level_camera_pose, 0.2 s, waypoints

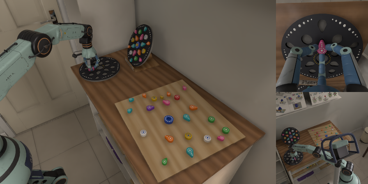R -337 686 1048, -2 100 -1, -1 1 100, 21, tips 0 -19 145, 16 9 145, -15 9 145. Base. Camera 721, -3 66 75, 100 5 0
R416672512498600499499501600021t500500500i500500500m500500500 B500500500

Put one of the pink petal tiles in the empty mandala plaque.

R416673512498600499499501600006t500520489i475483482m523486485
